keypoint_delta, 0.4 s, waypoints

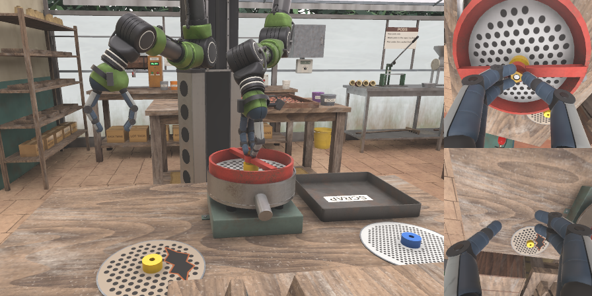R -276 156 815, 0 100 0, 94 0 35, 50, tips 0 -34 146, 12 33 147, -12 33 147. L 77 220 814, -1 100 9, 30 9 -95, 7, tips 0 13 145, 12 -11 145, -12 -11 146. Base. Camera 1189, 0 26 97, 100 0 0

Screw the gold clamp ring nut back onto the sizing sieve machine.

R500500500496500499504500503t500500500i500500500m500500500 L496500501495499503517501491t500490496i500504499m500506498 B500500500
